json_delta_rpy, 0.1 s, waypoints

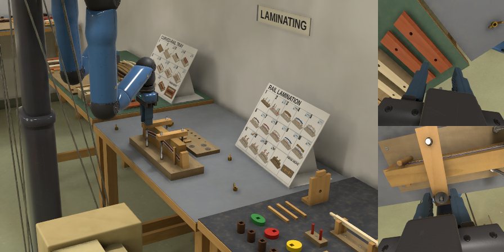R 309 -30 145, 0 0 -100, 0 -100 0, 34. L 337 431 197, 8 6 -99, -78 -62 -10, 44. Base. Camera -539 -1961 935, 44 82 -36, 88 -47 1

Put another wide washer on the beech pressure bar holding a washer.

{"right": {"position": {"x": 8.8, "y": -4.7, "z": 20.0}, "rotation": {"roll": -0.1, "pitch": -0.4, "yaw": 0.1}}, "left": {"position": {"x": 0.3, "y": 0.0, "z": -0.8}, "rotation": {"roll": 0.1, "pitch": 0.1, "yaw": -0.3}}, "base": {"forward": 0.6, "left": -0.7, "turn_left": 0.0}}
